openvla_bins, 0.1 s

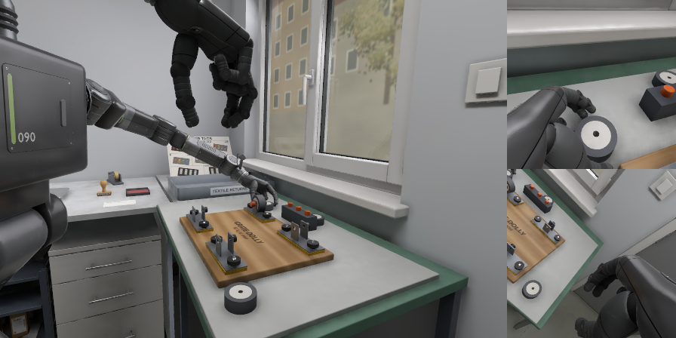R -52 -67 339, -2 99 15, 81 -8 58, 37, tips 15 21 124, 24 72 125, 6 73 125, -10 40 66, -22 39 59. L 48 137 1072, 26 85 -45, -90 5 -43, 72, tips 15 -3 124, 24 -90 126, 6 -90 125, -10 -41 66, -22 -39 60. Base. Camera 335, 2 -99 -15

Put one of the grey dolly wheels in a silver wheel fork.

128 128 128 128 128 128 98 128 128 128 128 128 128 128 128 128 128 128 128 128 128 128 127 128 128 128 128 128 191 128 128 128 128 128 128 128 128 128 128 128 128 128 128 128 128 128 128
